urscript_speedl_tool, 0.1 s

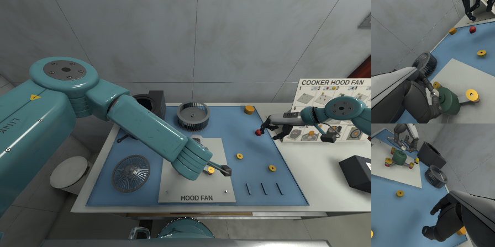R 358 430 315, 0 100 0, -78 0 63, 19, tips 15 23 124, 16 71 125, 6 43 74. L 38 439 221, 0 100 0, -10 0 -100, 6, tips 18 -32 106, 18 -61 108, 6 -44 63. Base. Head 0 49. Camera 1333, 0 75 66, 100 0 0

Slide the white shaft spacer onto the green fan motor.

speedl(in_tool([0.000, 0.000, 0.000, 0.00, 0.00, 0.00]), a=5) # right
rq_move(204) # right
set_thumb([0.000, 0.000, 0.000]) # right
set_index([0.000, 0.000, 0.000]) # right
set_middle([0.000, 0.000, 0.000]) # right
speedl(in_tool([0.000, 0.000, 0.028, 0.00, 0.00, 0.00]), a=5) # left
rq_move(255) # left
set_thumb([0.000, 0.000, 0.000]) # left
set_index([0.000, 0.000, 0.000]) # left
set_middle([0.000, 0.000, 0.000]) # left
set_base([0.000, 0.000, 0.00])
set_head([0.00, 0.00])
